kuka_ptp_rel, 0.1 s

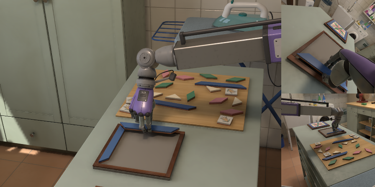R joints -7 78 256 30 -79 -95, 742 169 41, 1 -13 -99, -11 99 -13, 20, tips 15 30 121, 24 65 123, 6 65 123, -8 28 64, -17 31 57. Torso joints 706. Base. Camera 286 1260 814, 35 -80 -48, -92 -38 -4

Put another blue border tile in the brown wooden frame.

PTP_REL {A1 -0.03, A2 -0.27, A3 0.6, A4 0.03, A5 0.25, A6 -0.11}
GRIP(5.1)
